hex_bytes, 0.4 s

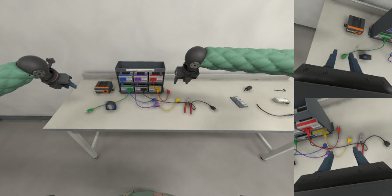R 207 371 535, 0 90 44, 100 0 -1, 60. L -448 378 498, 0 85 52, 100 0 0, 36. Base. Head 0 43. Camera 603, 0 69 73, 100 0 0

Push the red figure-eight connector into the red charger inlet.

done
